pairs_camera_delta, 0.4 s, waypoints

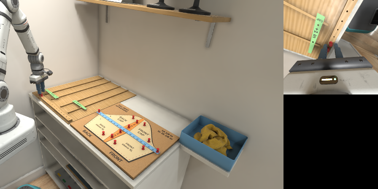R -657 -22 1221, -10 88 46, -19 43 -88, 24. Base. Camera 665, 10 -89 -45

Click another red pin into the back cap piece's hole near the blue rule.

position x=-3 y=+18 z=+10 | base forward=+0 left=+0 turn_left=+0.0
